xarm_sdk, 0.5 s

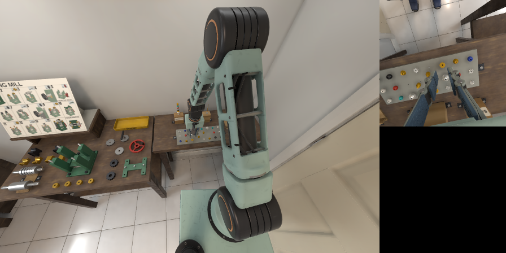R 459 107 63, 9 3 -100, -16 99 1, 27. Base. Camera -4 134 734, 62 -1 -79, -2 -100 0
arm.set_servo_cartesian([458.5, 106.6, 62.6, 179.1, 5.5, -171.1])
arm.set_gripper_position(166)
base.move(0.0, 0.0, 0.0)

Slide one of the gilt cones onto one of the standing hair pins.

arm.set_servo_cartesian([453.3, 109.8, 53.7, 179.8, 0.4, -160.2])
base.move(0.2, 0.0, 0.0)
